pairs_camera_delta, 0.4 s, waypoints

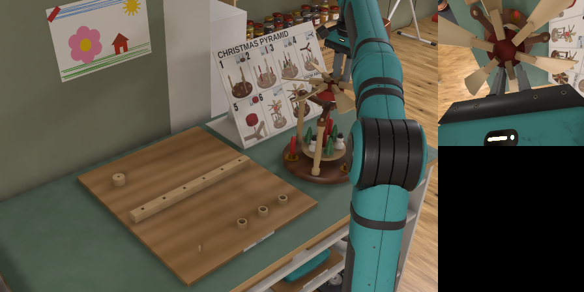R 325 -184 1365, -4 85 53, -63 -43 65, 23. Camera 848, 0 -84 -55

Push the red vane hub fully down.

position x=-11 y=-13 z=-20 rotation rx=+0.2 ry=-0.3 rz=-0.4
